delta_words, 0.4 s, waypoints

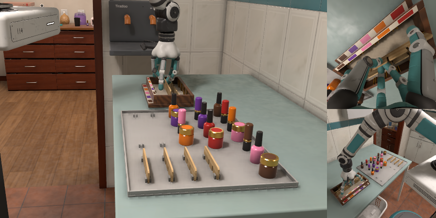R 16 331 1283, 0 100 1, 99 0 14, 2, tips 0 -8 146, 89 -29 145, 6 7 147, -6 7 147, -89 -29 145. Base. Camera 394, 1 33 94, 100 -3 0

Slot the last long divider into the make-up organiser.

R down 14 away 1 close 2t500507496i500500500m495492495r507493494l499500500 B500500500
